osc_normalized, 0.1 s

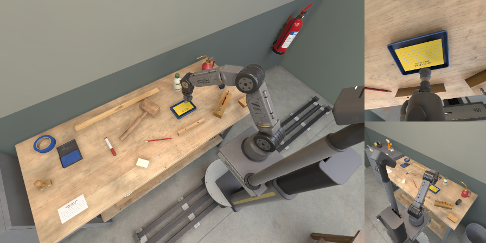R 554 154 85, 0 0 -100, 1 -100 0, 40. Base. Camera 44 606 992, 38 -33 -86, -57 -82 6

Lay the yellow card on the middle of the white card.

[0.011, 0.021, -0.022, 0.000, 0.000, 0.000, -1.00, 0.000, 0.000, 0.000]
